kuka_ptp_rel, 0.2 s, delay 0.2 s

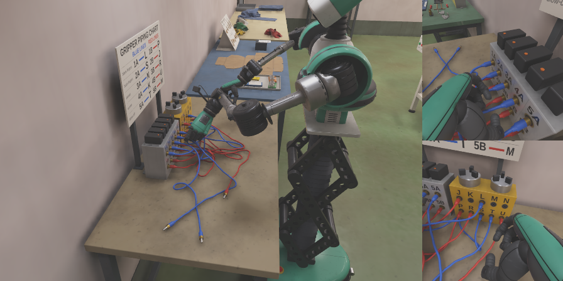R joints 47 78 -72 130 33 -41 91, 416 -178 159, 8 46 -88, 99 -17 0, 13, tips 17 27 106, 17 67 107, 6 44 74, -10 40 66, -22 39 60. L joints 66 19 -90 86 25 -100 167, 545 81 119, 57 -11 -82, -8 -99 8, 16, tips 17 -26 107, 17 -69 107, 7 -44 75, -10 -41 64, -22 -39 59. Torso joints 390. Base. Camera 231 1204 818, 16 -84 -53, -98 -18 0

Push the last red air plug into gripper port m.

R: PTP_REL {A1 -1.13, A2 -11.81, A3 -3.37, A4 -0.33, A5 -8.03, A6 -12.51, A7 4.59}
L: PTP_REL {A1 2.44, A2 11.55, A3 -1.69, A4 11.43, A5 -0.16, A6 6.80, A7 -8.22}
L: GRIP(13.6)
L: SET_index({index_x -0.1, index_y 1.2, index_z -0.2})
L: SET_ring({ring_x 0.0, ring_y 1.1, ring_z 0.2})
